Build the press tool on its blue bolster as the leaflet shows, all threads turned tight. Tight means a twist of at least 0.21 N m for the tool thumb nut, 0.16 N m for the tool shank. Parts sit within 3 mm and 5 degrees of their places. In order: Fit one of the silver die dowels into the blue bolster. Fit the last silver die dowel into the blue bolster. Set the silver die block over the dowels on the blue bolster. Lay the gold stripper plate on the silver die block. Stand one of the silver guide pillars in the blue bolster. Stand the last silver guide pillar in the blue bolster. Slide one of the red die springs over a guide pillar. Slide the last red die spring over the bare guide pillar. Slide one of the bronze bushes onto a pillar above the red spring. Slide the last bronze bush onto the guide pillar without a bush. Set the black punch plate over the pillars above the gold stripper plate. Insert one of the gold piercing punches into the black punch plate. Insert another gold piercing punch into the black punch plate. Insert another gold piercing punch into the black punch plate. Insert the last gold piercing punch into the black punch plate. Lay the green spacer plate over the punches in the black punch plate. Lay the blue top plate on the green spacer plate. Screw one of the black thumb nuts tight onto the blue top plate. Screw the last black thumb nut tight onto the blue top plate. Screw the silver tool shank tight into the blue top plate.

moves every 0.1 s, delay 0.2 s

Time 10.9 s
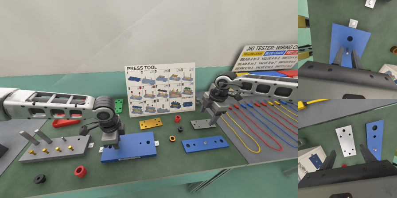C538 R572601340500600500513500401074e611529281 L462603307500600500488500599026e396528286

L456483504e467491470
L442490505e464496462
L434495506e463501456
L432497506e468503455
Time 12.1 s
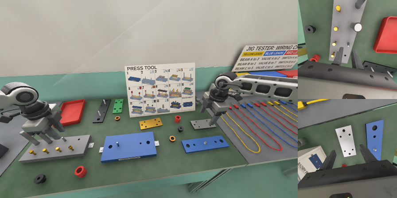C538 R572601340500600500513500401074e611529281 L398599313500600500488500599026e370528249

hold
hold
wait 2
L501512500
L502522500
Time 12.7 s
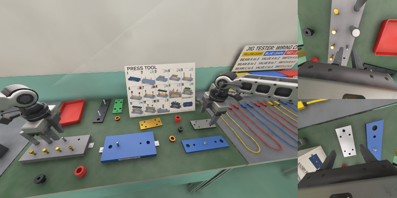C538 R572601340500600500513500401074e611529281 L398600313500600500488500599026e370528249

L502521500
L501513500
L500507500
hold
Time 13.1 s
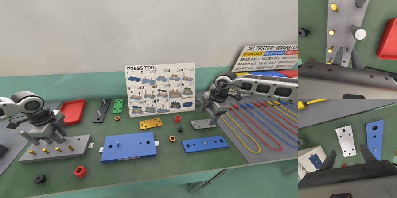C538 R572601340500600500513500401074e611529281 L398607313500600500488500599026e370530251

hold
hold
L500499501500500500474
hold
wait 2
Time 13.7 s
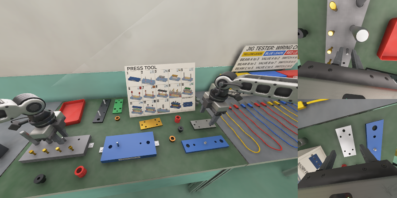C538 R572601340500600500513500401074e611529281 L398608313500600500488500599026e371530251

hold
hold
hold
hold
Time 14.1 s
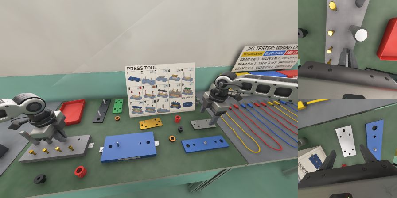C538 R572601340500600500513500401074e611529281 L398608314500600500488500599007e371530251

L500494500
L500482499
L501469500
L503460500e499487495
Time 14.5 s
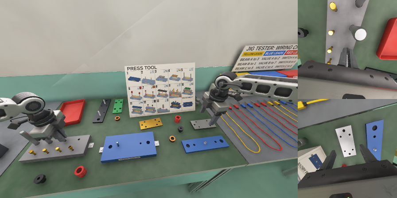C538 R572601340500600500513500401074e611529281 L398603313500600500488500599007e370530250

L513463499
L528475499
L544489499
L556499498
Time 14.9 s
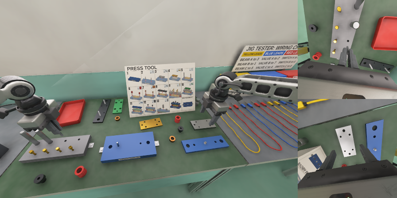C538 R572601340500600500513500401074e611529281 L404590313500600500488500599007e370525250

L562504497e517495535
L564505498e522492539
L564505498
L564505497
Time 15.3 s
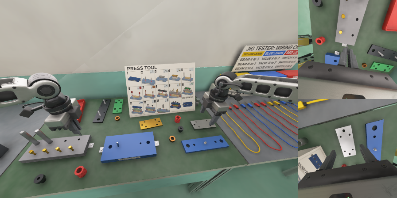C538 R572600340500600500513500401074e611529281 L433591312499600500488500599007e377522264

L565505497
L565505498e540499540
L564505498e546500538
L563506498e549502534
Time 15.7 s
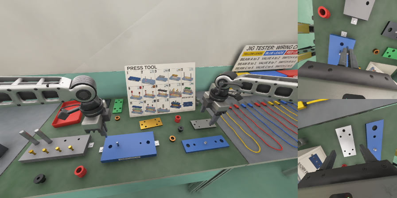C538 R572601340500600500513500401074e611529281 L460593311499600500488500599007e393522282

L559508498e548505528
L550511498e543508521
L535513499e530508513
L518512499
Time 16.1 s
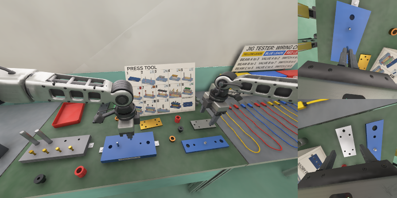C538 R572601340500600500513500401074e611529281 L482596310499600500488500599007e414524295

L507509500
hold
hold
hold
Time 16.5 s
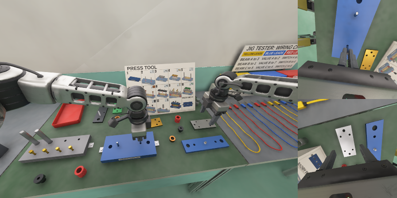C538 R572601340500600500513500401074e611529281 L487600310500600500488500599007e419526297

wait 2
L500505500
L500511500
L500514500
L500513501
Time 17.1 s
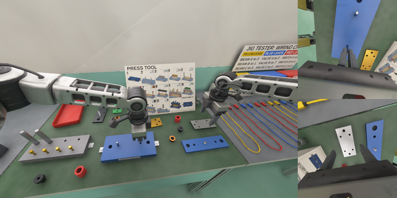C538 R572601340500600500513500401074e611529281 L487603310500600500488500599007e419528297

L500512500
L500511500
hold
L500502500
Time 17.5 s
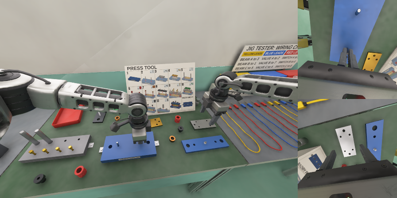C538 R572601340500600500513500401074e611529281 L487607310500600500488500599007e419531297

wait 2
R500512501 L500502500500500500528
R501524501 L500500500
R501531501 L500489500
R501530501e496506505 L497476500
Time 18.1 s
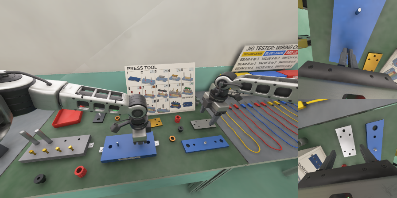C538 R572606340500600500513500401074e611531282 L487608310500600500488500599035e420531297

R501523500 L482471500
R500513500 L465473500
R500506500 L449477501e453484477
L439481501e447487469
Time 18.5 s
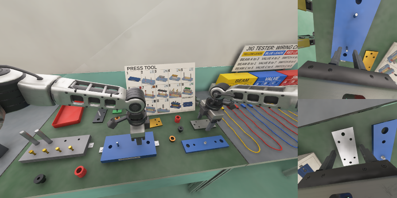C538 R572615340500600500513500401074e609533284 L482598310500600500488500599035e411525294

L435483501e447491463
L435484500e450494458
L434484500e457496456
L434484501e462497454
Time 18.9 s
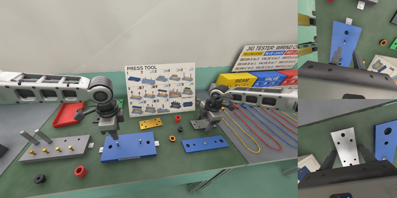C538 R572616340500600500513500401074e609534284 L453589311500600500488500599035e389521279

L434484501
L434485501
L434485501
L434484501
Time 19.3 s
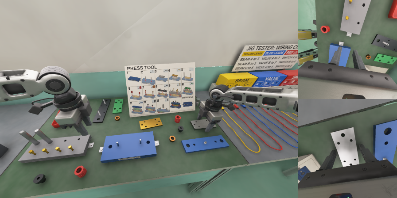C538 R572616340500600500513500401074e609534284 L428583311500600500488500599035e375521259

L434484501
L435486501e492501474
L441491501
L450497501
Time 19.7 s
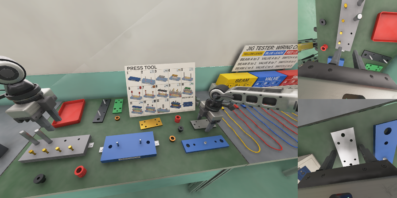C538 R572616340500600500513500401074e609534284 L400576311501600500488500599035e369523244

L467504501
L484507501
L495505501
hold
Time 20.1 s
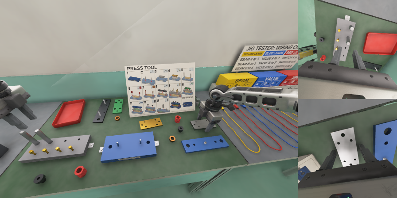C538 R572616340500600500513500401074e609534284 L382576311500600500488500599035e368524241

hold
hold
R500500500500500500460 L500500500
R500500500500500500460
R500500500500500500460
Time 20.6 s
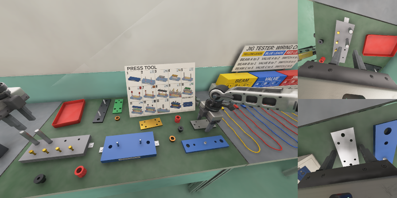C538 R572616340500600500513500401063e609534284 L382577311500600500488500599035e368524241

R500500500500500500490
R498493499500500500490
R495481498500500500490
R482471496
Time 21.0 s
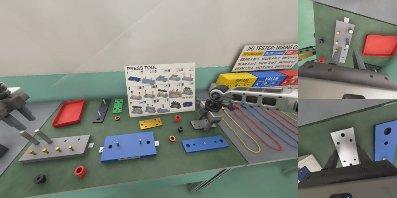C538 R572616339500600500512500401056e609533284 L381577311500600500488500599035e368524240

R464467490
R450474485500500500500
R444483483
R441490481e476494524
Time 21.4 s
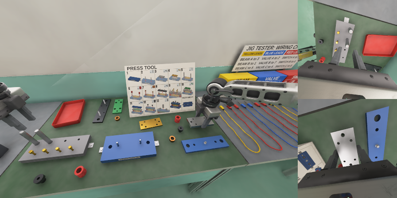C538 R559604336500600500512500401056e608530286 L381577311500600500488500599035e368524240

R441491481e473493525
R441491481e470496525
R441491481e464498526
R441491481e461498525
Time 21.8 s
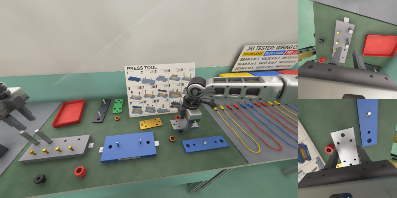C538 R534601328501600500512500401056e596528296 L381577311500600500488500599035e368524240

R441492481e455498524
R441492481e454499521
R441491481e449496518
R441491481
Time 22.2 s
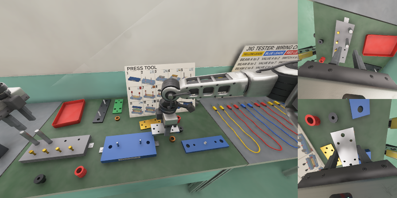C538 R508599320501600500512500401056e578528307 L381577311500600500488500599035e368524240

R442492481
R446496482
R454501485
R468505490
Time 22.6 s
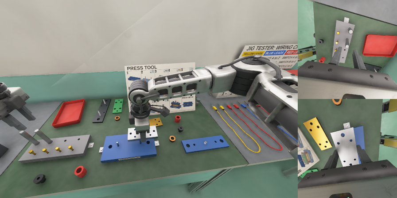C538 R481597311500600500512500401056e555528311 L382577311500600500488500599035e368524240

R483507495
R495505499
R500501500
hold
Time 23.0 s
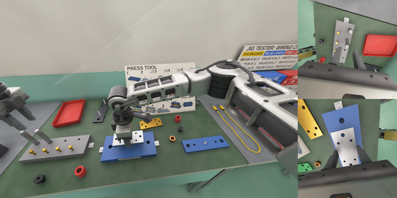C538 R475600309500600500512500401056e545530311 L381577311500600500488500599035e368524240

R500498500
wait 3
R499502499500501500500
R499506499
R499508499
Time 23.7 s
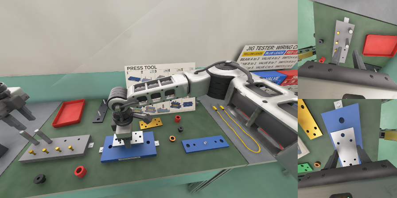C538 R475600309500600500512500401056e545530311 L381577311500600500488500599035e368524240

R500507500
R500511500
R501515500
R500512500
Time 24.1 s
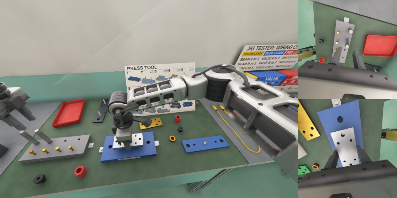C538 R474605309500600500511500401056e544533311 L381577311500600500488500599035e368524240

R500506500
R500501500
hold
R500498500
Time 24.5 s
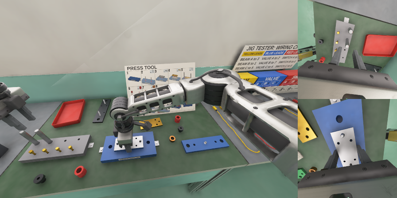C538 R474610309500600500511500401056e544536311 L381577311500600500488500599035e368524240

hold
R500500500500500500518
hold
hold
hold
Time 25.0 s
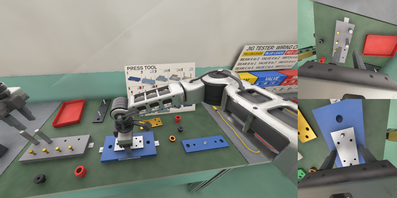C538 R474609309500600500511500401074e544536311 L381577311500600500488500599035e368524241

R501498500
R501487500
R503476503
R511472515500498500500
R520476528500497500500
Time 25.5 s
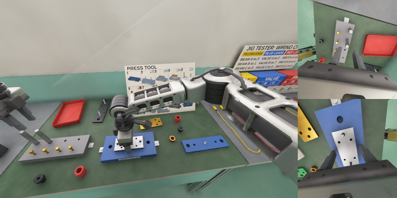C538 R475604309500600500511500401074e545533311 L381577311500600500488500599035e368524241

R528486540500496500500
R533496546500495500500
R536504549500495500500
R535511547500495500500
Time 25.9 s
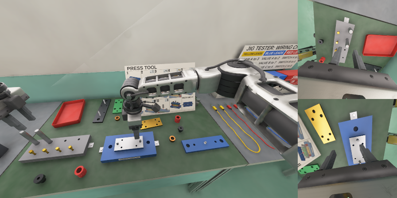C538 R488598327500600500518500402074e556529311 L381577311500600500488500599035e368524241

R528519537500496499500
R519524525500497499500
R509520514
R503513506
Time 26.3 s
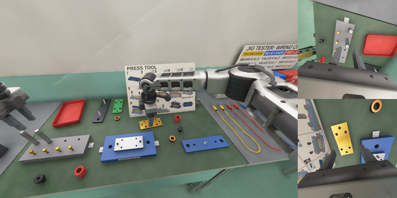C538 R498605340500600500523499403074e561534311 L381577311500600500488500599035e368524241

R500506501
hold
hold
hold
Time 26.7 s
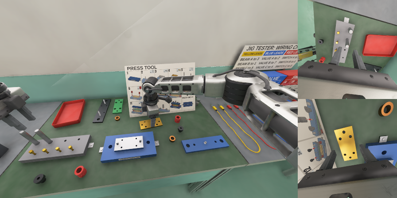C538 R499608342500600500523500403074e561536311 L381577311500600500488500599035e368524241

hold
R500511499
R501521499
R501520499
R500512500
R500506500
